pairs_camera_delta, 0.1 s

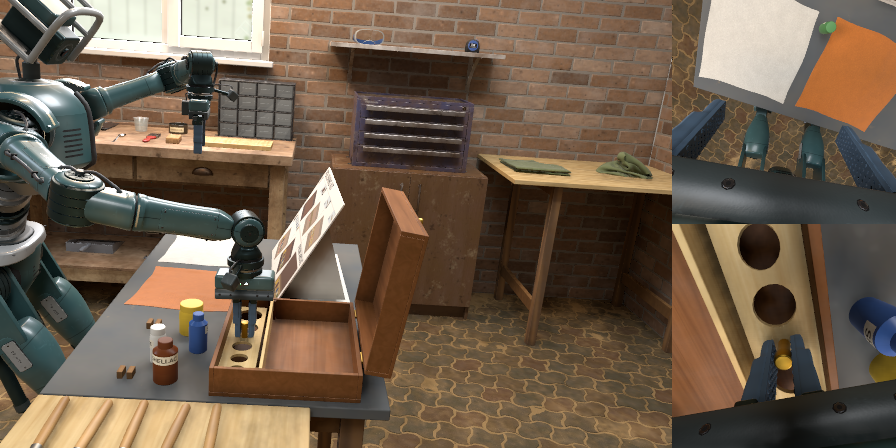R -180 209 1222, -5 96 27, -100 -4 -4, 15. L -359 -207 1628, -7 96 28, 14 29 -95, 110. Base. Camera 1404, 7 -96 -28

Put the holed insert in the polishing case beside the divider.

R: position x=+0 y=+0 z=+0 rotation rx=+0.0 ry=+0.0 rz=+0.1 grip=+15 | L: position x=+0 y=+0 z=+0 | base forward=+0 left=+0 turn_left=+0.0
